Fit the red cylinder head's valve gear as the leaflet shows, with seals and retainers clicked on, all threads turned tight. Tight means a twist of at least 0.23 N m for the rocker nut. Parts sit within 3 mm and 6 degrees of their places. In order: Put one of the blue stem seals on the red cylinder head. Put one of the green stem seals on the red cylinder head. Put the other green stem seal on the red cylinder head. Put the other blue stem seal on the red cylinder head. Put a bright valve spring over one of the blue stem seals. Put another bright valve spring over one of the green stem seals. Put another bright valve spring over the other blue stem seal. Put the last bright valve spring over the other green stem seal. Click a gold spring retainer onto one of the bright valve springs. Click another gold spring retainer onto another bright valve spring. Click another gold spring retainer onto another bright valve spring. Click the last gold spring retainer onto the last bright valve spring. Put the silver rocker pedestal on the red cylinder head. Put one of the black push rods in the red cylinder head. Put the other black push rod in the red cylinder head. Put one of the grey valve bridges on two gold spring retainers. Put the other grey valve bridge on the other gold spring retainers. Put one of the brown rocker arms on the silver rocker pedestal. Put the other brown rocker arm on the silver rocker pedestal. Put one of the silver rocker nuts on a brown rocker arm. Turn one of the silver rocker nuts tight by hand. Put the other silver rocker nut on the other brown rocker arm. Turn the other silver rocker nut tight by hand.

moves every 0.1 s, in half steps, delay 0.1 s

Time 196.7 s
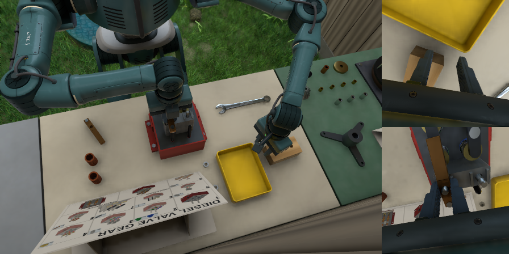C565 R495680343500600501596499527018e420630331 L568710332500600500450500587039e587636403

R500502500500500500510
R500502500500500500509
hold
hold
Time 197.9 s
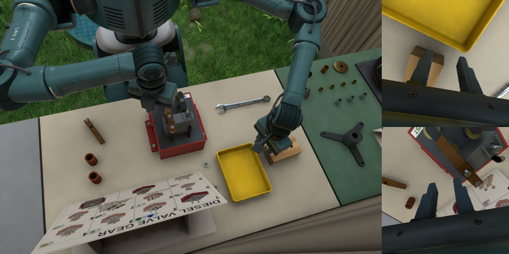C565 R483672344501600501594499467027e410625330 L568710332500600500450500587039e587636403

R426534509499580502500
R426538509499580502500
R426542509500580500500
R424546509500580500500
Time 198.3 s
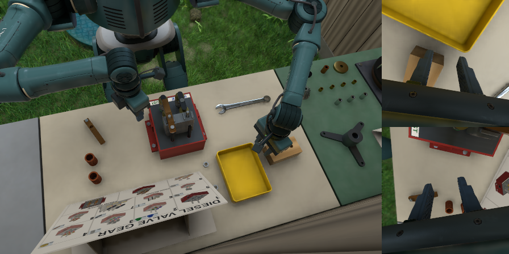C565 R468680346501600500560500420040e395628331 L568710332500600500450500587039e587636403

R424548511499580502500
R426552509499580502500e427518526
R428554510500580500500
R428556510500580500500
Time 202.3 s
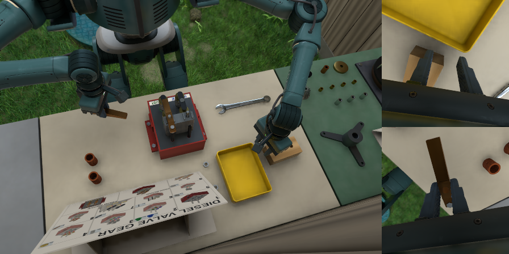C565 R448684349499600500493500400018e373630339 L568710332500600500450500587039e587636403

R593448494500418500500e595470470
R593452494501418498500
R593460494501416498500
R592468494501416498500
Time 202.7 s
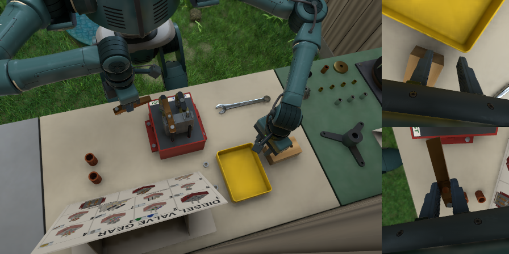C565 R468672348499600500551500414018e394624332 L568710332500600500450500587039e587636403

R593478494501416498500
R592486494501418498500
R589496495499416498500
R587504495499418498500
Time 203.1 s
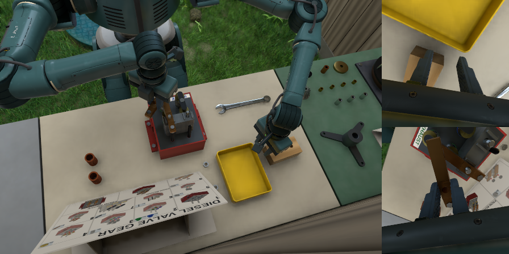C565 R488667347500600500592500460018e414623331 L568710332500600500450500587039e587636403

R581510495501422498500
R571512494501430498500
R547510495501452498500
R524506497500476500500
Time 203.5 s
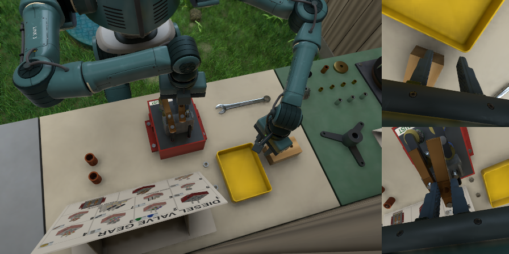C565 R505669346501600500599499516018e430625333 L568710332500600500450500587039e587636403

R508502500500492500500
hold
hold
hold
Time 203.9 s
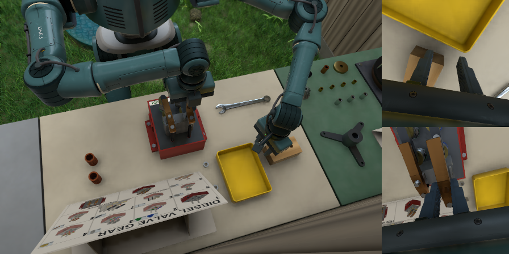C565 R508670346501600500596499526018e433625334 L568710332500600500450500587039e587636403

hold
hold
R498498499
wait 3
R499508504500498500500
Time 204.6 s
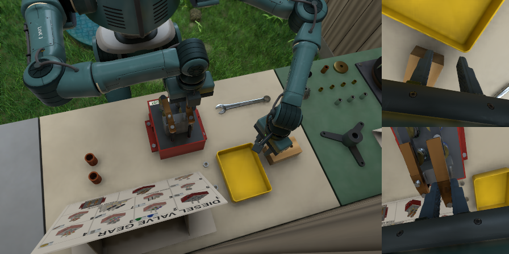C565 R508670346501600500597499526018e433625334 L568710332500600500450500587039e587636403

R500518508
R500524506
R499522502
R500512500
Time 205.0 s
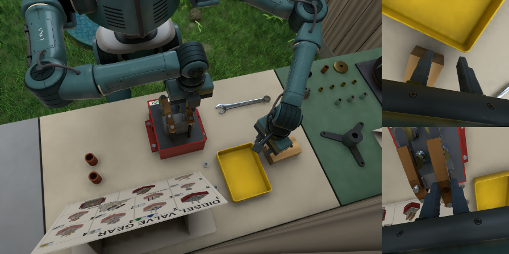C565 R508674347501600500596499527018e433627334 L568710332500600500450500587039e587636403

hold
hold
R502510501
R502520501
R501526502
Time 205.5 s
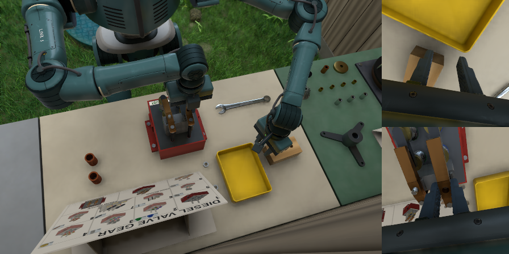C565 R508676347501600500596499527018e433628334 L568710332500600500450500587039e587636403

R501524502
R501526502
hold
hold
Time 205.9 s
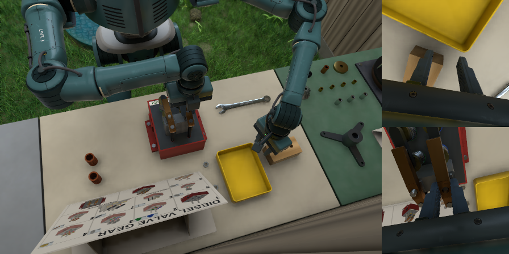C565 R508677347501600499596499527018e433629334 L568710332500600500450500587039e587635403

hold
R501518502
R501510502
R501508502
R503510503
R503514503
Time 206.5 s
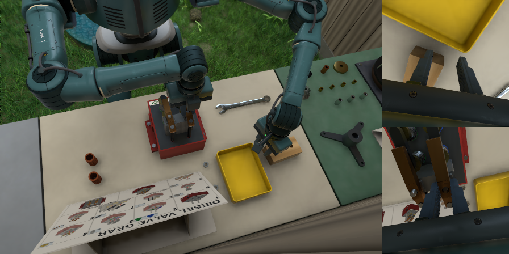C565 R508677347501600499596499527018e433629334 L568710332500600500450500587039e587636403

R503520503
R503524503
R503526503
hold
hold
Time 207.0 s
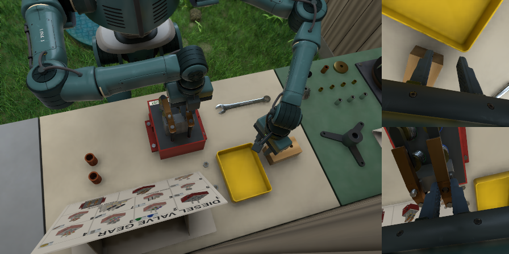C565 R508677347501600499596499527018e433629334 L568710332500600500450500587039e587635403

R503518503
R501510502
R501508502
R499510502
R499514502
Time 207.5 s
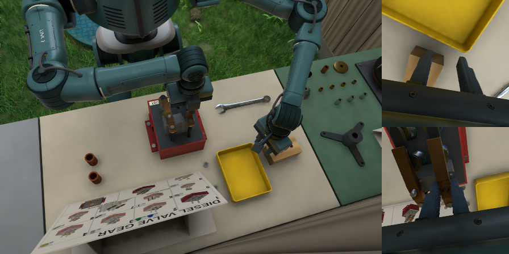C565 R508677347501600499596499527018e433629334 L568710332500600500450500587039e587636403

R499520502
R499524502
R499526502
hold
hold
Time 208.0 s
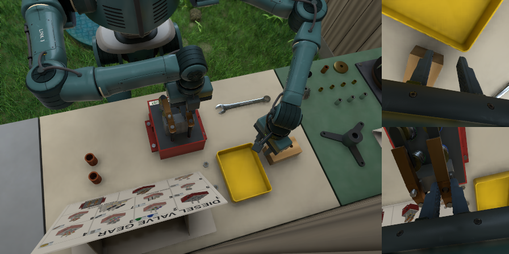C565 R508677347501600499596499527018e433629334 L568710332500600500450500587039e587635403

R499518502
R499510502
R501508502
R503510503
R505514504
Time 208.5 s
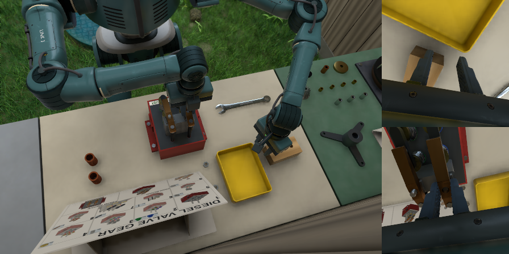C565 R508677347501600499596499527018e433629334 L568710332500600500450500587039e587636403

R505520504
R503524503
R503526503
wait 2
R505518504
R503510503
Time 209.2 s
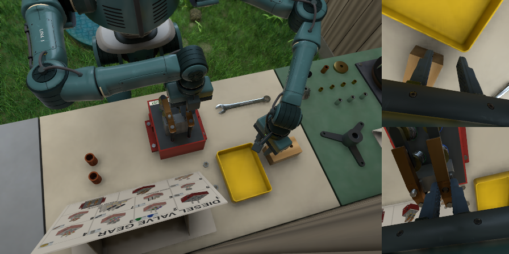C565 R508677347501600499596500527018e433629334 L568710332500600500450500587039e587636403

R501508502
R498510501
R498514501
R498520501
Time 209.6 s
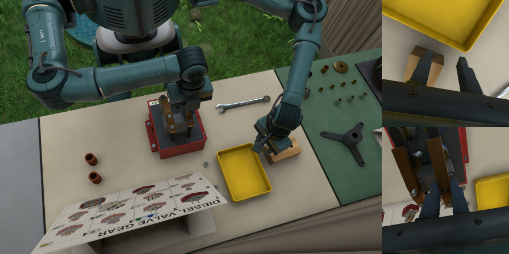C565 R508677347501600499596499527018e433629334 L568710332500600500450500587039e587636403

R498524501
R498526501
hold
hold
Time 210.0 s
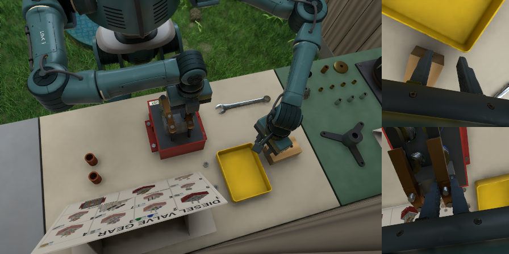C565 R508680347501600500596499527018e432631333 L569710332500600500450500587039e587636403

hold
hold
R498500499500500500510
R498500499500500500509
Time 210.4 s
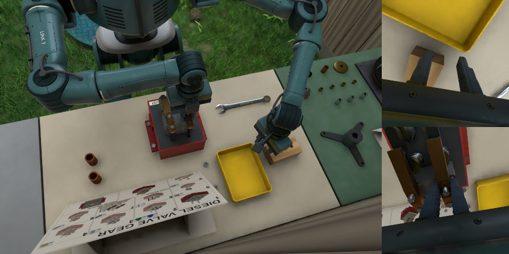C565 R508680347501600500596499527023e432631333 L568710332500600500450500587039e587635403

R500502500
hold
R494480500500498500500 L481496494
R482440497500496500500 L444488483
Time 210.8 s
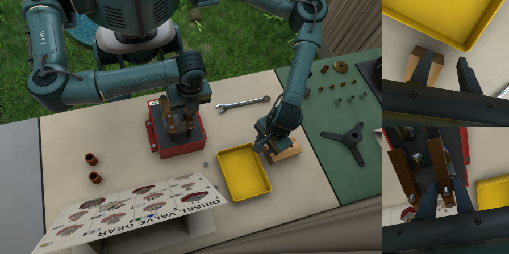C565 R508680347501600500596499527027e432631333 L568710332500600500450500587039e587635403

R455428491500492500500 L418480475
R419450486500488500500 L409482475
R395476481499488502513 L407488475
R389488480499488502500 L407494475
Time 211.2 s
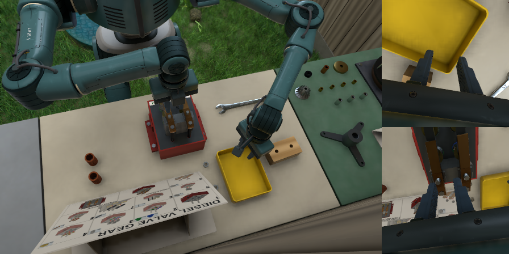C565 R495668345501600499594499533027e423625332 L551706327500600500450500587039e583635396

R387494479501488502500 L409498475
R387496479502488501500 L410504473
R387498481502488501500e387506514 L418516475
R387498481499488502500e384502524 L430530481500500500500
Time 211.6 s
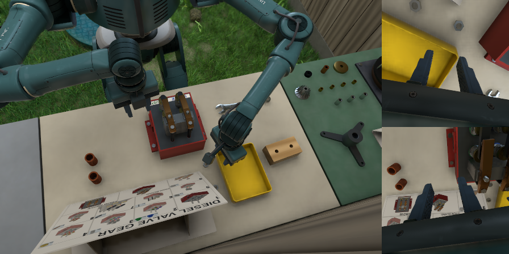C565 R468666339501600500590499543040e393627332 L530707321500600500450500587039e572636383

R387498481499488502500 L453532488
R387498479501488502500 L475522493
R387498479501488502500 L491508495
R389498481499488502500 L496504499
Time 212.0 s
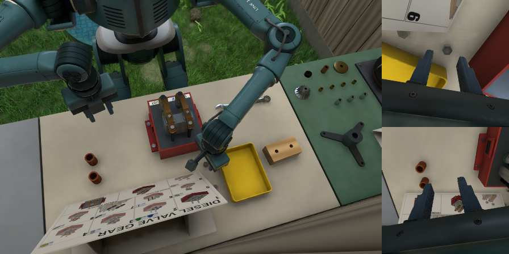C565 R447666335501600500587500549040e376628338 L523712320500600500450500587039e567638379

R389496481500488500500
R389494480502486501500
R413494485501490502500
R459498492499496502500
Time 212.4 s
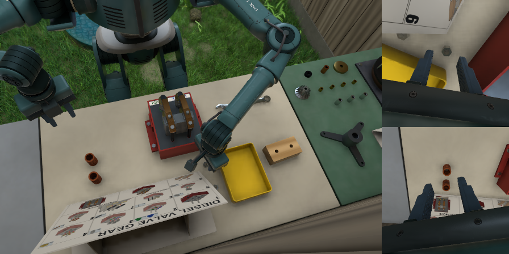C565 R424665331501600500582499557040e355631351 L523712320500600500450500587039e567639379

R492500498
hold
R500500500
L501512502500508500500
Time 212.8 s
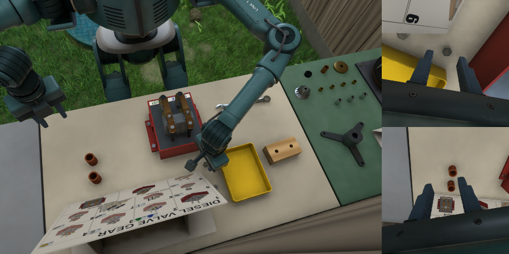C565 R421664330500600499581500558040e352631355 L523712320500600500450500587039e567639379

L502538507501526498500
L504552507501528498500
L501544502500516500500
L500526500500504500468
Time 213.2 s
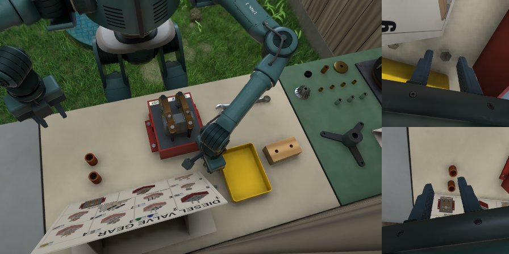C565 R421664330500600499581500558040e352631355 L523720321500600500463500593039e566642379

L500510500
hold
hold
hold
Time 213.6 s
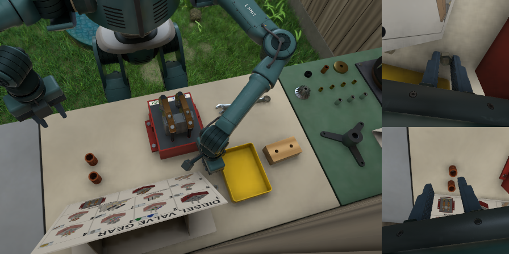C565 R421664330500600499581500558040e352631355 L523722321501600500464500593017e566643378

hold
L500482500
L500450500
L503428505
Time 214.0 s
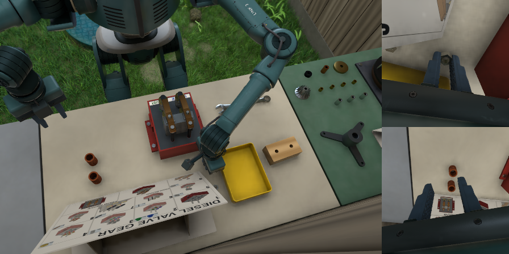C565 R421664330500600499581500558040e352631355 L523719321500600500464500593016e566643379

L508426515
L517434528
L527444542
L523442542502482501500
